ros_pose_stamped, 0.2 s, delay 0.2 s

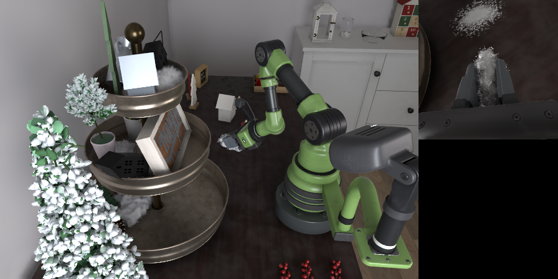R 222 -216 837, 72 -35 -60, -44 -90 -2, 22. Camera 204 700 1468, 8 -82 -57, -100 -9 -1
pose: {position: {x: 0.2224, y: -0.2165, z: 0.8368}, orientation: {x: 0.869, y: -0.207, z: 0.440, w: 0.096}}
gripper: {position: 0.0222}

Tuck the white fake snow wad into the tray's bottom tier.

pose: {position: {x: 0.2573, y: -0.1873, z: 0.8692}, orientation: {x: 0.862, y: -0.121, z: 0.491, w: 0.047}}
gripper: {position: 0.0169}
